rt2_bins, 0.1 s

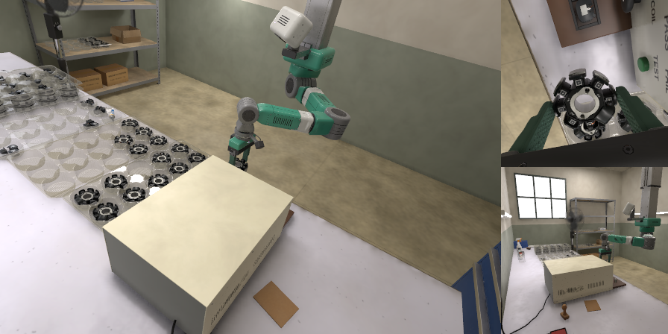R 495 14 132, 0 0 -100, 100 -1 0, 79. Base. Camera 1262 439 760, -73 -35 -59, -54 83 17

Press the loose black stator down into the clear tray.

0 128 128 128 128 128 128 95 129 105 128
